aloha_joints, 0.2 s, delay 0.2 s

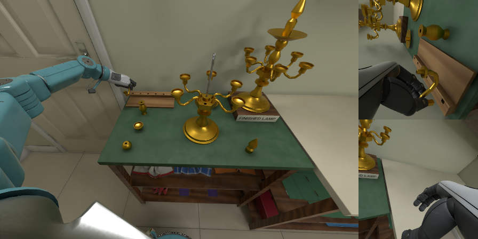R joints 126 76 -83 127 80 -95 75, 455 -332 295, 5 12 -99, 91 -41 0, 52, tips 15 13 124, 24 80 125, 6 80 125. L joints 83 67 -79 52 134 -48 -118, 628 553 87, 59 24 -77, -38 92 0, 2, tips 15 -38 124, 24 -54 126, 6 -57 125. Torso joints 235. Base. Camera 171 34 489, 63 30 -72, 43 -90 0
[1.444, 1.170, -1.385, 0.916, 2.344, -0.831, -2.062, 0.02, 0.015, -0.038, 0.124, 0.024, -0.054, 0.126, 0.006, -0.057, 0.125, 2.198, 1.323, -1.451, 2.221, 1.389, -1.655, 1.312, 0.55, 0.015, 0.013, 0.124, 0.024, 0.080, 0.125, 0.006, 0.080, 0.125, 0.235, 0.000, 0.000, 0.000]

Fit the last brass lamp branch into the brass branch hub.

[1.624, 1.279, -1.492, 1.254, 2.237, -0.818, -1.755, 0.00, 0.016, -0.049, 0.120, 0.023, -0.048, 0.124, 0.006, -0.052, 0.123, 2.200, 1.322, -1.450, 2.221, 1.391, -1.657, 1.312, 0.54, 0.015, 0.013, 0.124, 0.024, 0.081, 0.125, 0.006, 0.080, 0.125, 0.234, 0.000, 0.000, 0.000]
